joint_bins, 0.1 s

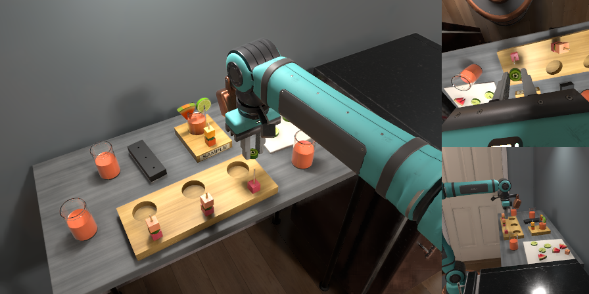R joints -17 -18 108 0 90 5, 458 118 1040, 0 -1 -100, -20 98 -1, 24. Base. Camera -83 330 1625, 69 -18 -70, -29 -96 -5

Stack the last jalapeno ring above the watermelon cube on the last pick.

129 127 131 129 126 127 53 128 128 128
